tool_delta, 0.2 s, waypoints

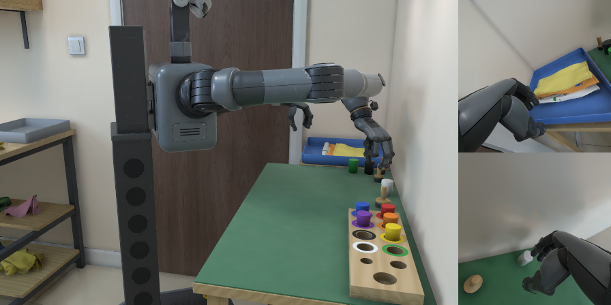R 446 365 1234, 0 100 0, 42 0 -91, 45, tips 17 16 124, 26 78 125, 6 78 124, -13 40 67. L 290 344 1680, 16 99 4, -96 17 -22, 37, tips 17 -20 124, 26 -73 125, 6 -73 125, -15 -73 121. Base. Camera 1220, 0 26 97, 100 1 0

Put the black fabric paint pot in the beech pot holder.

R530460501500501499501t500500500i500500500m500500500r500500500 L500500500500500500501t500500500i500500500m500500500r500500500
